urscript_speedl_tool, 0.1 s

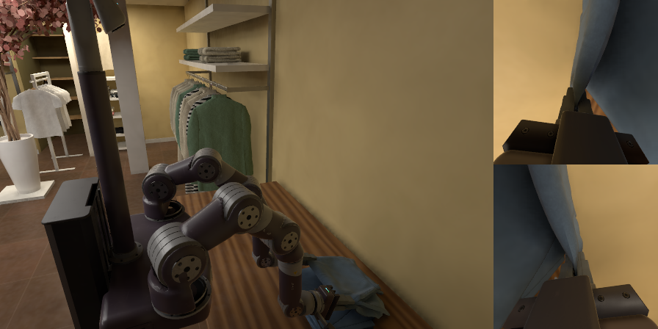R 327 770 727, 90 31 29, 30 -95 10, 11. L 252 771 941, 90 31 30, -30 95 -10, 11. Base. Camera 877, 0 36 93, 100 1 0

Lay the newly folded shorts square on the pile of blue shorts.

speedl(in_tool([0.005, -0.069, -0.063, 0.07, 0.01, 0.06]), a=5) # right
rq_move(233) # right
speedl(in_tool([-0.001, 0.066, -0.060, -0.11, -0.01, 0.02]), a=5) # left
rq_move(233) # left
set_base([0.000, 0.000, 0.00])
